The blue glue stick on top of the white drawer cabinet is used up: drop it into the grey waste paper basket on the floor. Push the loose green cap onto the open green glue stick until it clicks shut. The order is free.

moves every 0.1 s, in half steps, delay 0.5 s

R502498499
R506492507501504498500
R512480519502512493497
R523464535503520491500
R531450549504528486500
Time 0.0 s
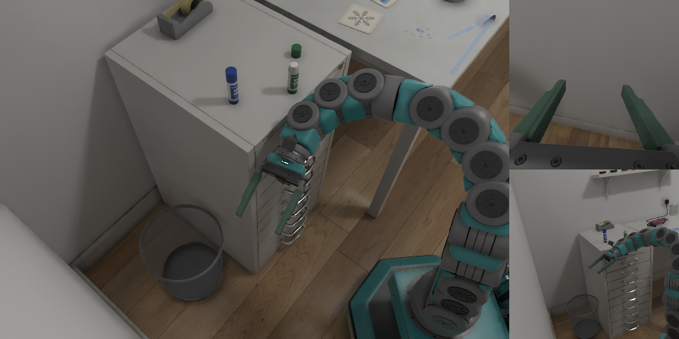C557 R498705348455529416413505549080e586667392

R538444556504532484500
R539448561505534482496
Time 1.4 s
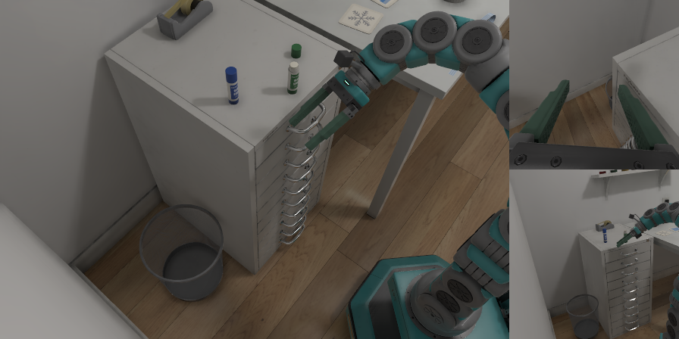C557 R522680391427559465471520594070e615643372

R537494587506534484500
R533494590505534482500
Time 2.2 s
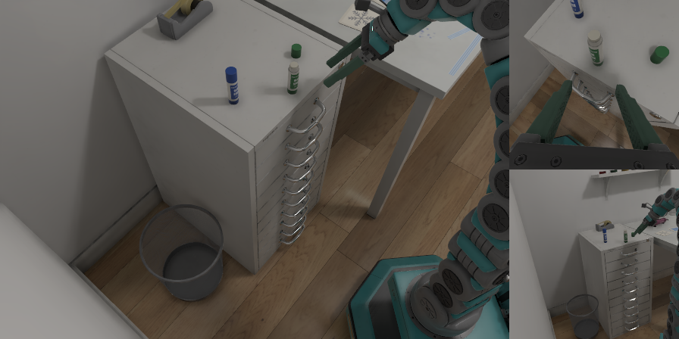C557 R538676428436577503523515596062e611638374

R456512547505524488500
R463510530504518493497
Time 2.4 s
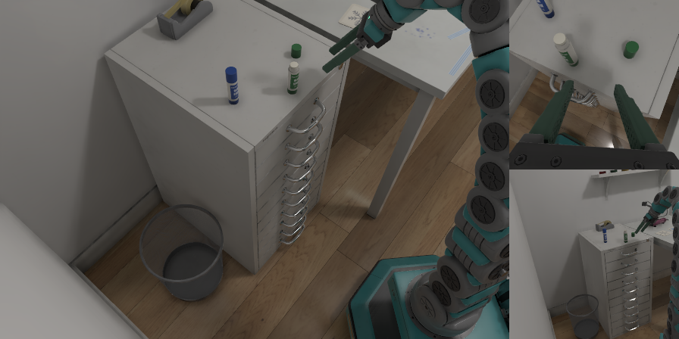C557 R539677438443581512535511593058e606638378

R477502515503510497497
R491502505502504499497
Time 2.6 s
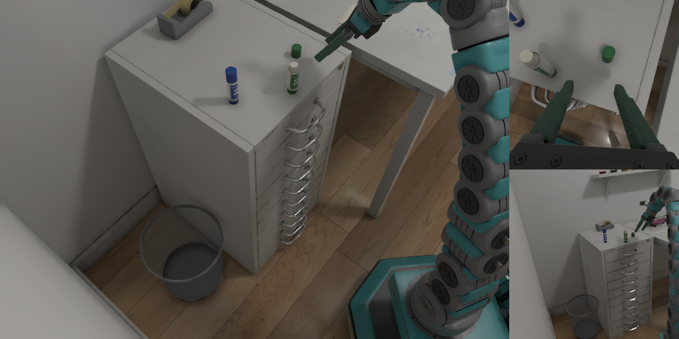C557 R535678449452585521550506587058e595641386

hold
hold
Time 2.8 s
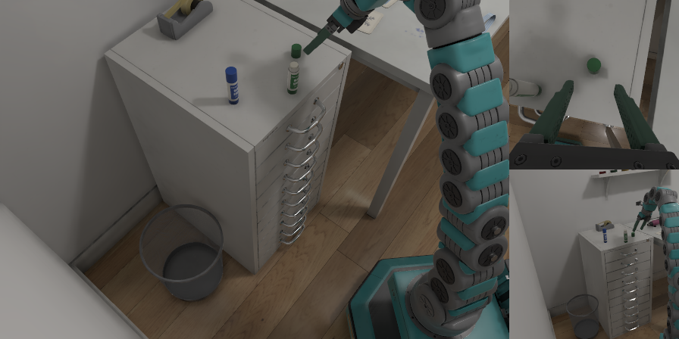C557 R531679454458587526556503582058e590643388

hold
hold
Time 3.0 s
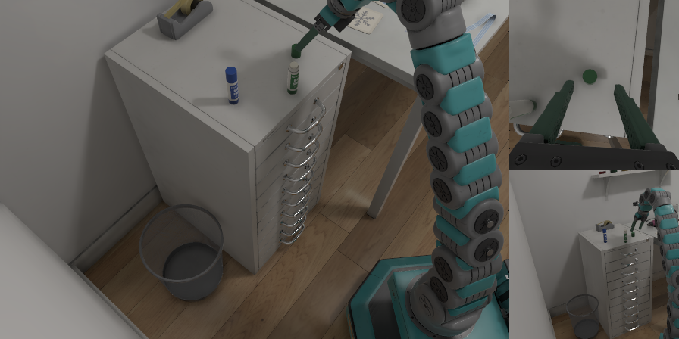C557 R527680457462588529561501579056e583646392

hold
hold
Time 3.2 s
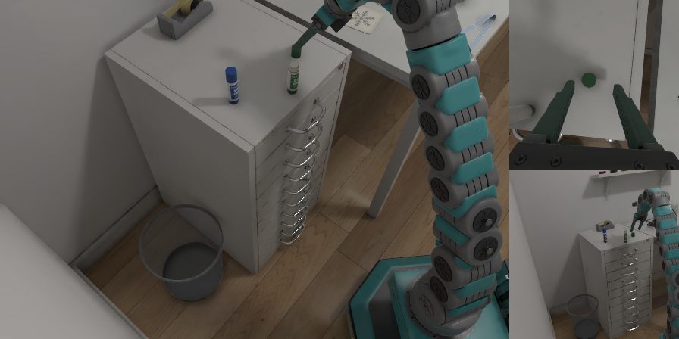C557 R527680457462588530562500579055e583646392

R501498498
R501496498
hold
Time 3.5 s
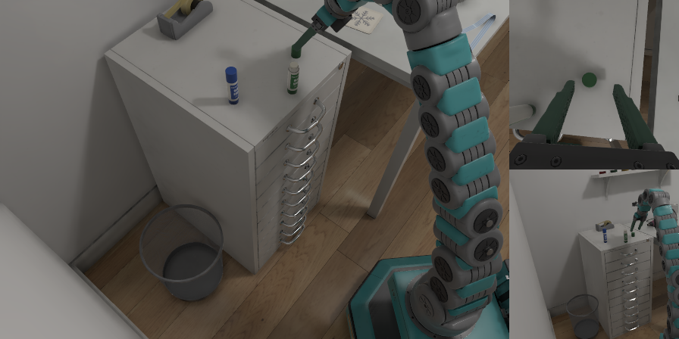C557 R527680457462587530562500579055e583646392

hold
R491508497
R482520497503500503491
R481530499504498505500
R487532504506498505487
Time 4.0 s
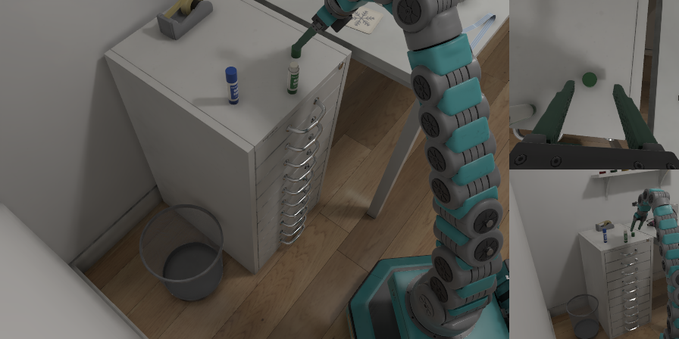C557 R527680457462587530562500579055e583646392

R489528505
R493520504503500503500
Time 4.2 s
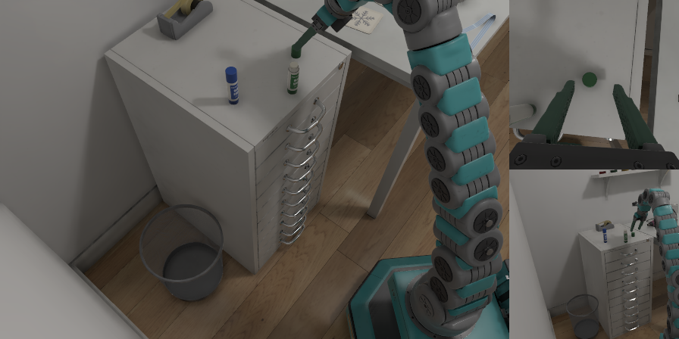C557 R526680457462587530562500579055e583646391

R497512503
hold
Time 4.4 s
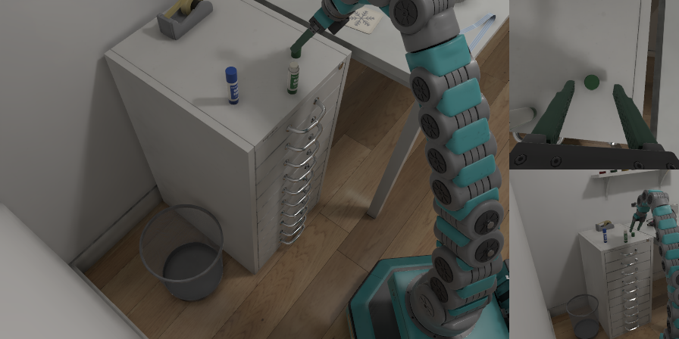C557 R525683457461587530562500579055e583646390

hold
R502498499500500500460
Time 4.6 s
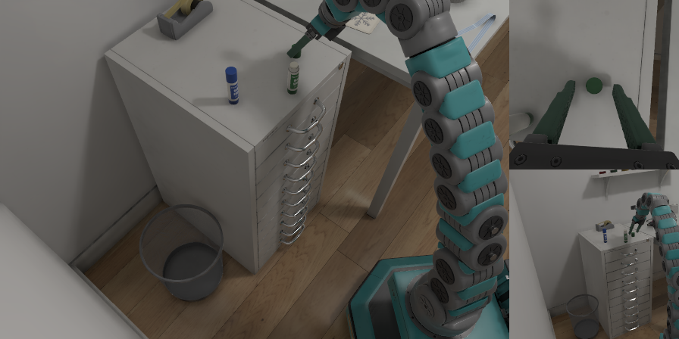C557 R523686457459586531561500579049e583646387

R502498499500500500460
R502498499500500500460
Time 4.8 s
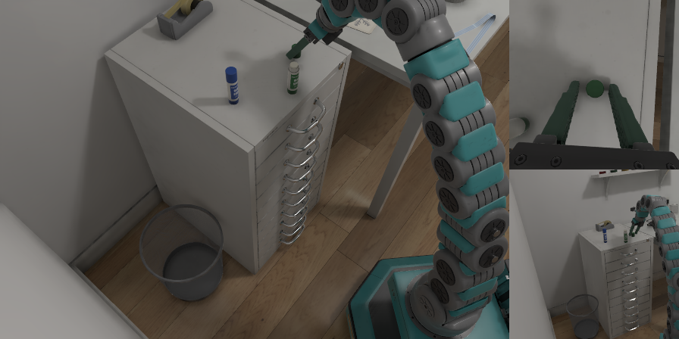C557 R522689458458585532561500579042e582646387

R501498498500500500460
hold
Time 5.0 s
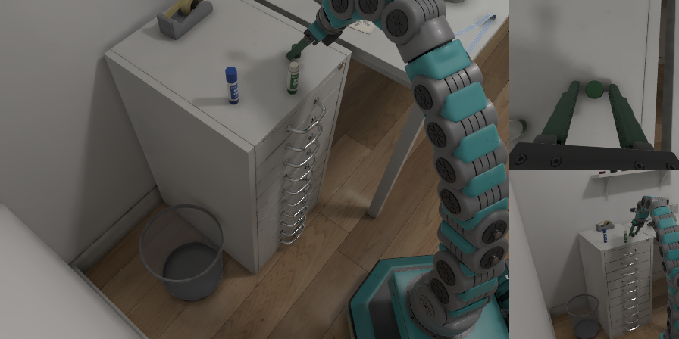C557 R522689458458585532561500579042e583646386

hold
hold
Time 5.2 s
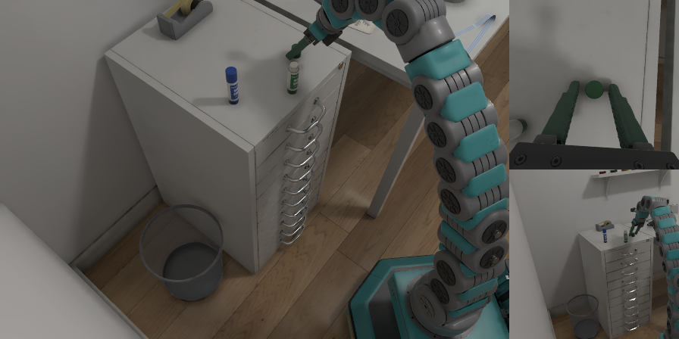C557 R522689458458585532561500579040e583646386

hold
hold
